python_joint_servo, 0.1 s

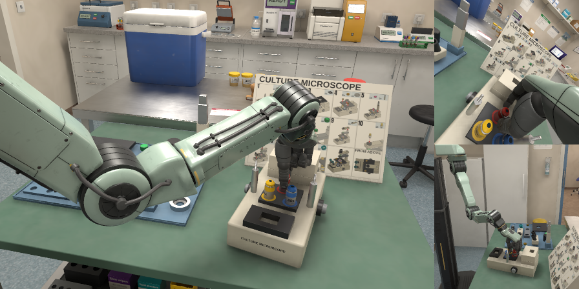R joints 62 32 77 22 -78 -37, 472 -555 121, 1 -1 -100, 91 -42 1, 14, tips 19 33 149, 22 79 150, 9 54 83, -13 50 75. Torso joints 743. Camera -233 -367 561, 89 -2 -45, -1 -100 3
arm.servo_j([1.091, 0.565, 1.336, 0.389, -1.366, -0.639])
arm.gripper.move(0.014)
arm.move_thumb(0.019, 0.033, 0.149)
arm.move_index(0.022, 0.079, 0.150)
arm.move_middle(0.009, 0.054, 0.083)
arm.move_ring(-0.013, 0.050, 0.075)
torso.move(0.743)

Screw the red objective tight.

arm.gripper.move(0.009)
arm.move_thumb(0.005, 0.038, 0.149)
arm.move_index(0.035, 0.074, 0.150)
arm.move_middle(0.009, 0.054, 0.084)
